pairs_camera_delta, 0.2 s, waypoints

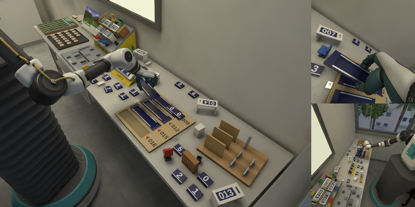R -45 -86 1019, 3 75 66, 89 -33 33, 44, tips 15 18 124, 23 77 125, 6 77 125, -10 42 56, -22 42 51. Base. Camera 754, -1 -74 -68

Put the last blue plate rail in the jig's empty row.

position x=+0 y=+0 z=+0 rotation rx=-0.1 ry=+0.0 rz=+0.0 grip=-15 thumb thumb_x=+2 thumb_y=+25 thumb_z=-6 index index_x=-1 index_y=-14 index_z=-3 middle middle_x=-1 middle_y=-12 middle_z=-3 ring ring_x=+0 ring_y=-1 ring_z=+1 little little_x=+1 little_y=-1 little_z=+1 | base forward=+8 left=+34 turn_left=-6.2
